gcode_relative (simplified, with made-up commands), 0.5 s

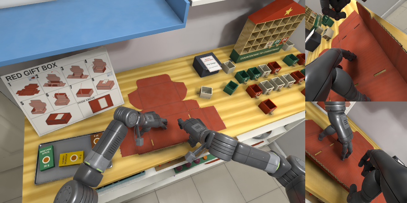R 459 -96 90, 17 4 -99, 95 26 17, 30, tips 16 16 107, 16 78 107, 6 44 75, -10 41 66, -21 39 60. L 542 20 15, 7 -2 -100, -12 99 -3, 96, tips 15 13 122, 23 -106 124, 7 -106 125, -10 -40 66, -22 -39 60. Base. Camera 188 117 795, 55 -14 -83, -22 -97 2

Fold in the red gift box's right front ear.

T1 G91 G1 X-8.7 Y-18.8 Z1.9 A-0.9 B1.0 C17.2 S60.8
T1 M100 (thumb) 0.7 -19.8 18.0
T1 M100 (index) -1.1 21.5 16.8
T2 G91 G1 X-0.2 Y-0.4 Z0.1 A0.0 B0.0 C0.0 S88.9
